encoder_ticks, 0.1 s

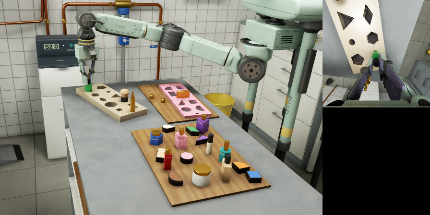R joints 40 103 -87 43 -83 101 -96, 871 -209 72, 0 0 -100, 98 17 0, 13. Torso joints 577. Base. Camera 1038 1103 545, -32 -85 -41, -94 33 5
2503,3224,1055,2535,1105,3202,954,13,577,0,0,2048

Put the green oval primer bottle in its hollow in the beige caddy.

2503,3224,1055,2535,1106,3202,960,29,577,0,0,2048
